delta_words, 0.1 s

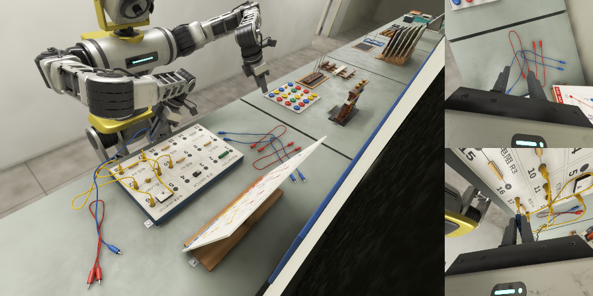R -178 526 624, -45 85 -28, 53 1 -85, 11. L 195 410 819, 45 88 15, 31 0 -95, 37. Base. Camera 1470, 7 67 74, 99 -11 0

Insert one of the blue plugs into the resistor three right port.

R right 4 down 39 away 19 tipnear 2 tipleft 2 close 11 L near 1 B500500500
